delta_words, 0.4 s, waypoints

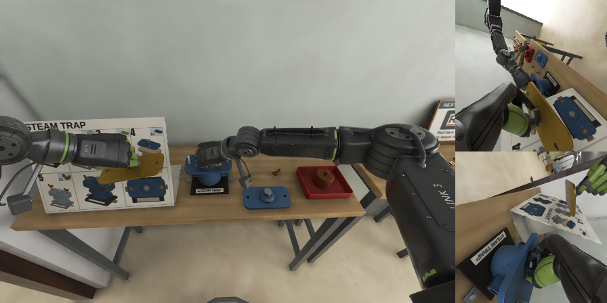R -68 465 432, -11 82 57, -98 0 -18, 8, tips 16 30 124, 16 63 125, 7 44 68, -10 40 59, -22 42 54. L -257 347 322, -2 82 58, -100 0 -4, 6, tips 18 -31 124, 16 -59 125, 7 -45 63, -10 -43 56, -22 -41 51. Base. Head -2 43. Camera 560, 0 68 73, 100 0 0

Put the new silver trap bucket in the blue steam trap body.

R up 5 cw 1 open 2t499498500i501499500m500500503r500500502l500499503 L up 1 ccw 1 close 6t499475490i505525488m500500500r500500500l500500500 B500500500 E500500
